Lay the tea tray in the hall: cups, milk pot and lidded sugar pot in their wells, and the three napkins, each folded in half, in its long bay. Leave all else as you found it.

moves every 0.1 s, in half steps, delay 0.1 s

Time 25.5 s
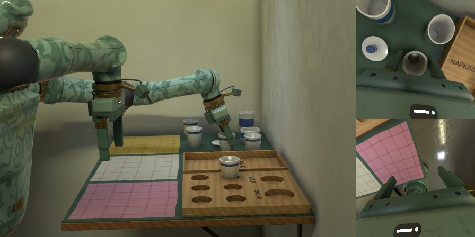C512 R458583524499600500486500401110e426523459 L538613649534594504513500401065e449571663

hold
L500498500500500500497
hold
L497498499500500500497
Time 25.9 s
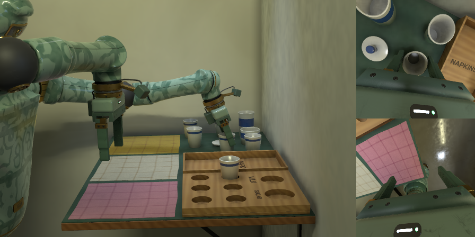C512 R458583524499600500486500401110e426523459 L538613649534594504513500401059e450571663

hold
L498498501500500500497
hold
L500498500500500500497
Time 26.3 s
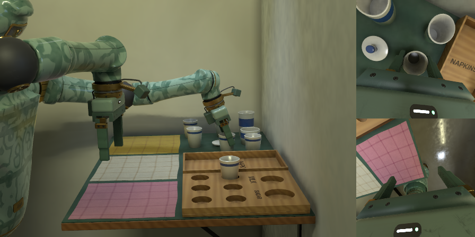C512 R458583524499600500486500401110e426523459 L538613649534594504513500401053e449571663

hold
L500498500500500500497
L498498501500500500497
L498498501500500500497
L498498501500500500497
L499498498500500500497
L499498498500500500497
L498490501500500500497
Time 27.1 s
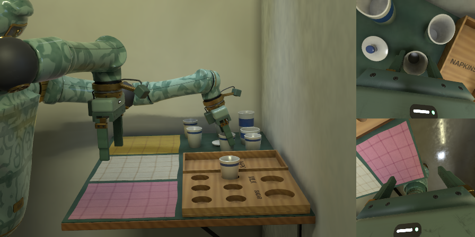C512 R458583524499600500486500401110e426523459 L538613649534594504513500401053e450571663

L498480501499500498497
L498464501499500498497
L496452497500502500497
L490444480500504500497
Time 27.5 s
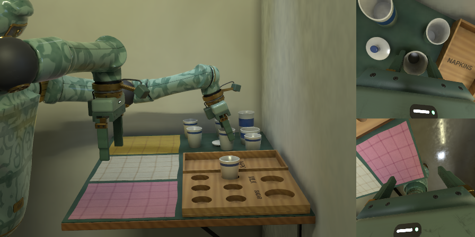C512 R458583524499600500486500401110e426523459 L537607649534594504512499401053e450570664

L482442462500506500497
L471458441500508500500
L465476424500512500500
L460490415501514502500
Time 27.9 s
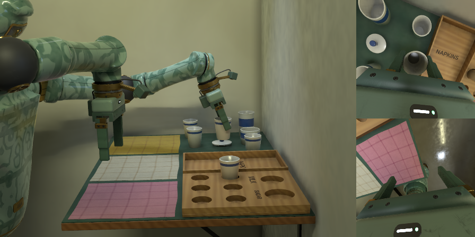C512 R458583524499600500486500401110e426523459 L532597636535594502506500400053e450567664

L459496411501514502500
L458498409500514500500
L458498409498516501500
L459496411498518501500
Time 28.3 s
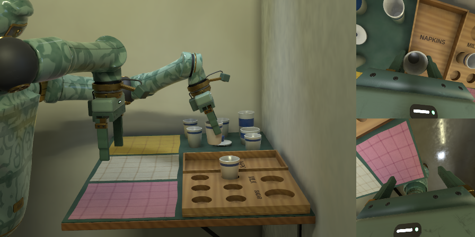C512 R458583524499600500486500401110e426523459 L525596620535594499497500400053e451567662

L459496411500518500497
L458498409500518500497
L460498410501518502500
L465496410500518500497
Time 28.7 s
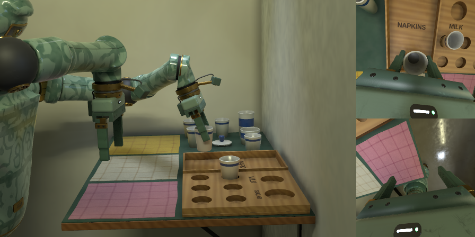C512 R458583524499600500486500401110e426523459 L515596598534594494482501402053e455567655

L470498408498518501497
L480500405498518501497
L490502402500518500497
L495502402500518500497
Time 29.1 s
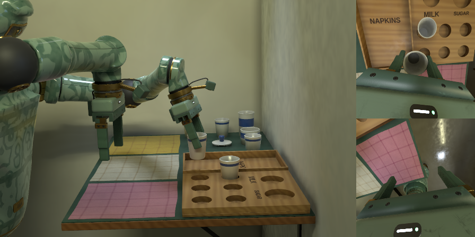C512 R458583524499600500486500401110e426523459 L511596580533594490470500405053e458567647

L497502403500516500497
L498500405499516498497
L498502405499514498497
L498502405499512498497
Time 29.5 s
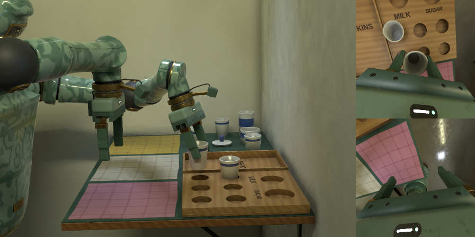C512 R458583524499600500486500401110e426523459 L511597559531594486459500409053e462567630

L499502407500512500500
L497504412500510500500
L498510423499508498497
L500518437
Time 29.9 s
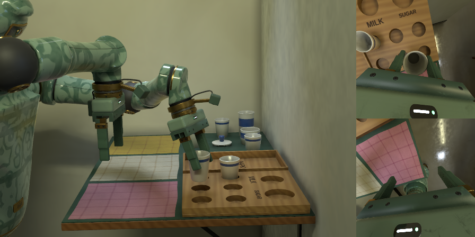C512 R458583524499600500486500401110e426523459 L510599537529594484451500413053e461565607

L499524453499502498500
L498522474
L500518491499500498497
L502508499500500500497
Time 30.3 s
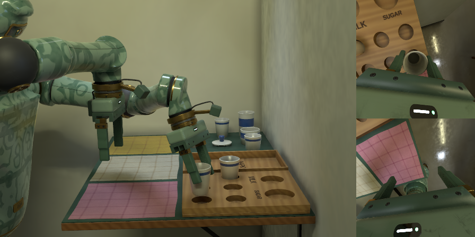C512 R458583524499600500486500401110e426523459 L511604530530594483450501413053e459566601

L500502500500500500497
L498498501497500499497
L498498501498500501497
L501498502500500500497
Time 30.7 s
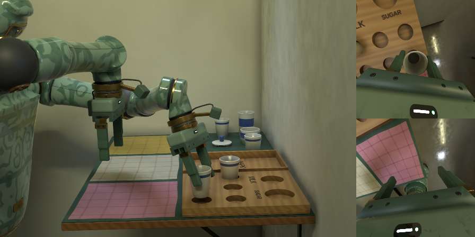C512 R458583524499600500486500401110e426523459 L511604530530594483450500413053e459567601

L500498500500500500497
L498498501500500500497
L498502501500500500497
L500508500500500500497
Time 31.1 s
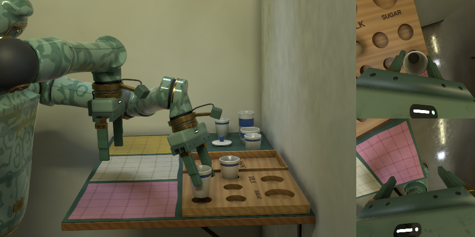C512 R458583524499600500486500401110e426523459 L511604530530594483450500413053e459567601

L502510499500500500497
L500510500500500500497
L500508500500500500497
L500508500500500500497
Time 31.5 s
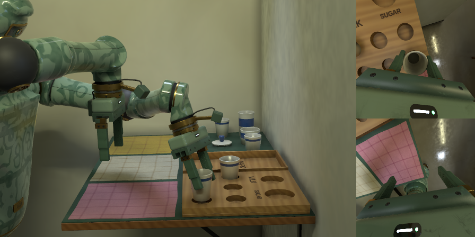C512 R458583524499600500486500401110e426523459 L511607530530594483450500413053e459568601

L497510499500500500497
L497510499500500500497
L498508501499500498497
L498506501499500498497
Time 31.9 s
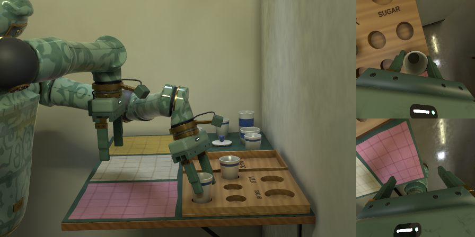C512 R458583524499600500486500401110e426523459 L511609530530594483450500413053e459569601

L500504500500500500497
L500504500500500500497
L498502501500500500497
L498502501500500500497
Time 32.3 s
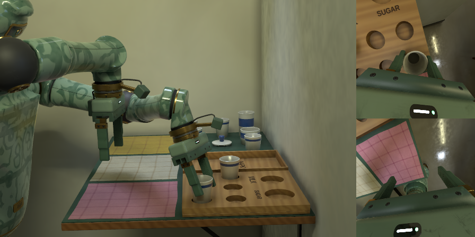C512 R458583524499600500486500401110e426523459 L511611530530594483450500413053e459570601

L498502501500500500497
L497502499500500500497
hold
L499502498500500500497
L500502500500500500497
hold
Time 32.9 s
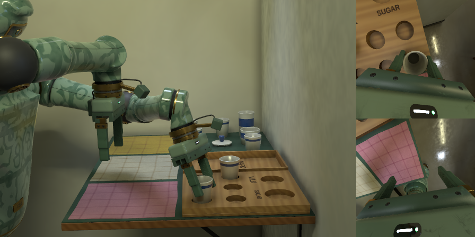C512 R458583524499600500486500401110e426523459 L511611530530594483450500413053e459570601

L498502501500500500497
L498502501500500500497
L500498500
L500498500500500500497
L500498500500500500497
hold
L498498501500500500517
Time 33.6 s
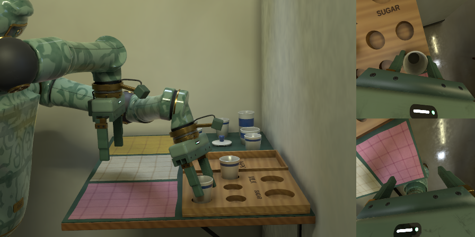C512 R458583524499600500486500401110e426523459 L511611530530594483450500413053e459570601

hold
hold
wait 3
L496492500
L492482502502500499500
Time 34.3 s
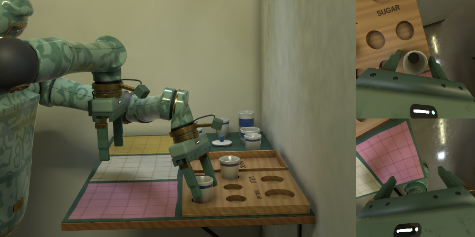C512 R458583524499600500486500401110e426523459 L511611530530594483450500413070e459570601

L491462504
L488444512
L487436533500498500500
L488444557500496500504
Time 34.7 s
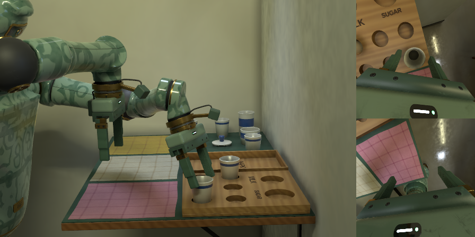C512 R458583524499600500486500401110e426523459 L510603531530594483450501413070e460567603

L491462582500490500500
L495484598501486502500
L498496606501484502500
L498500606501482502500
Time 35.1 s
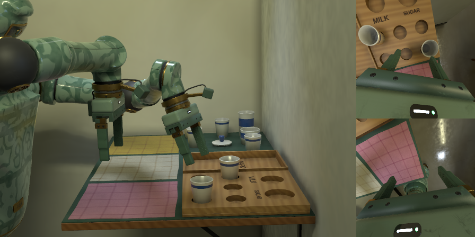C512 R458583524499600500486500401110e426523459 L508595550532594485457501410074e463565623

L497502608501480502500
L497502608499478503500
L499502607501476502500
L499502607501474502500
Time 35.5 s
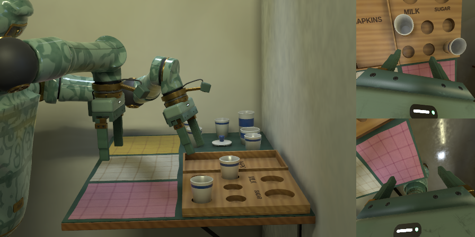C512 R458583524499600500486500401110e426523459 L507595573533594490471500404074e460565643

L499502607500474500500
L497502608500474500500
L497500608501474502500e465500570
L498500606501474502500
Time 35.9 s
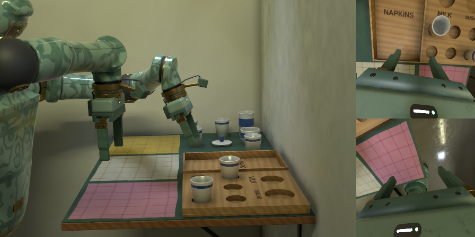C512 R458583524499600500486500401110e426523459 L507595596535594497490500400074e453564660

L498502606501474502500
L499500607500474500500
L499500607500474500500
L498500606501476502500
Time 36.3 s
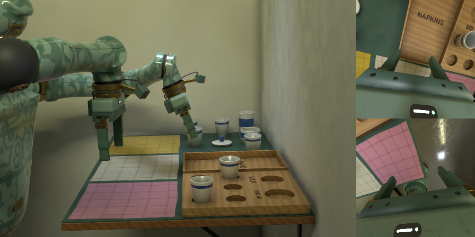C512 R458583524499600500486500401110e426523459 L507595619535594503510500400074e444563673

L497500604501478502500
L497500604500478500500
L496500606502480499500
L496500606502482499500
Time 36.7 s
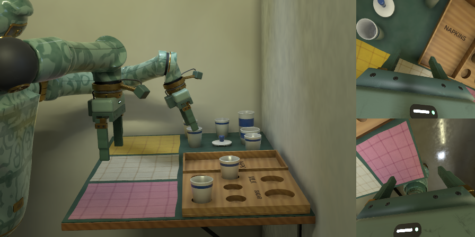C512 R458583524499600500486500401110e426523459 L506596642533594509526500404074e434561683

L497500599500484500500
L498500592500486500500
L498500581
L499498570500496500500
